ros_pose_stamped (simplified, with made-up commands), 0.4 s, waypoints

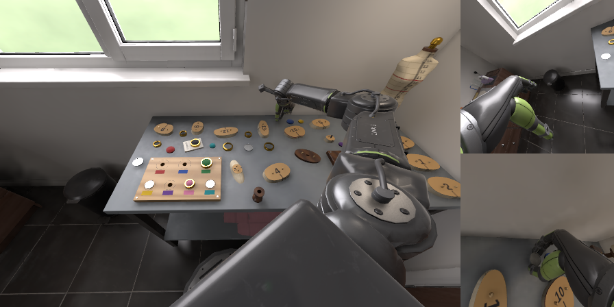R 491 -643 31, 0 0 -100, 37 -93 0, 25, tips 16 26 124, 23 66 125, 7 67 125, -10 41 58, -21 40 53. L 424 417 362, 0 0 -100, -100 0 0, 96, tips 15 12 123, 21 -106 124, 4 -106 125, -13 -107 122, -28 -104 102. Base. Head -35 49. Camera 85 -45 522, 53 -37 -76, -57 -82 0
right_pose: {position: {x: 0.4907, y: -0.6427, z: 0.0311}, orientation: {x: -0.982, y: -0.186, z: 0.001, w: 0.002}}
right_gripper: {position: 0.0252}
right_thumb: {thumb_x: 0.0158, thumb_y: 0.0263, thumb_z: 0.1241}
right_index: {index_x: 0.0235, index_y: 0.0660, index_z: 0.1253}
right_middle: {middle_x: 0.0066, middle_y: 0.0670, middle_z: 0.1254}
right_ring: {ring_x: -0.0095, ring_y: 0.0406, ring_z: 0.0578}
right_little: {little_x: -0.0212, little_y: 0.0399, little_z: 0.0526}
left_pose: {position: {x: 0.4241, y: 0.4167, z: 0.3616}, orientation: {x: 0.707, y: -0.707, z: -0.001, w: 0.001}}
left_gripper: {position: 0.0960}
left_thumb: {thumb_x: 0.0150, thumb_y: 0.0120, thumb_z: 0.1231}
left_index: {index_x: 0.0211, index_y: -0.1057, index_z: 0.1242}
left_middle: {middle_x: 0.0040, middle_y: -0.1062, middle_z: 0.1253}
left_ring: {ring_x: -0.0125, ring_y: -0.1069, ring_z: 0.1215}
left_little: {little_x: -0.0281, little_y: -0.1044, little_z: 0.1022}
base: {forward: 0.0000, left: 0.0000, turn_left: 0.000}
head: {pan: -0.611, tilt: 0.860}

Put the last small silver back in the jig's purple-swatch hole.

right_pose: {position: {x: 0.4851, y: -0.5749, z: 0.0701}, orientation: {x: -0.966, y: -0.258, z: 0.001, w: 0.002}}
right_gripper: {position: 0.0109}
right_thumb: {thumb_x: 0.0158, thumb_y: 0.0393, thumb_z: 0.1211}
right_index: {index_x: 0.0225, index_y: 0.0595, index_z: 0.1233}
right_middle: {middle_x: 0.0064, middle_y: 0.0600, middle_z: 0.1232}
right_ring: {ring_x: -0.0100, ring_y: 0.0414, ring_z: 0.0566}
right_little: {little_x: -0.0213, little_y: 0.0413, little_z: 0.0510}
left_pose: {position: {x: 0.4236, y: 0.4169, z: 0.3614}, orientation: {x: 0.707, y: -0.707, z: 0.000, w: 0.001}}
base: {forward: 0.0001, left: 0.0002, turn_left: 0.001}
